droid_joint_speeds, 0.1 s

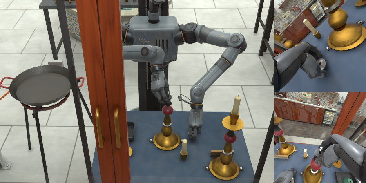R joints 91 43 -59 85 -118 78 -91, 633 51 287, 15 39 -91, 94 -34 1, 17, tips 16 28 123, 25 62 125, 6 60 124, -14 43 57. L joints 82 73 -109 116 36 -42 88, 591 190 16, 0 0 -100, -100 8 0, 51, tips 17 -11 124, 26 -79 125, 6 -78 125, -13 -40 67. Torso joints 520. Base. Camera 1890 -47 1314, -79 -3 -61, -1 100 -3

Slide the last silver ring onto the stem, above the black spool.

[-0.08, 0.01, -0.06, 0.07, -0.07, -0.07, 0.07, 0.98, 0.000, -0.020, 0.010, 0.000, 0.012, 0.011, 0.000, 0.000, 0.000, 0.000, 0.000, 0.000, 0.00, 0.00, 0.00, 0.00, 0.00, 0.00, 0.00, 0.62, 0.000, -0.015, 0.000, -0.003, -0.029, 0.000, 0.000, -0.034, 0.000, 0.000, 0.000, 0.000, 0.000, 0.000, 0.000, 0.00]
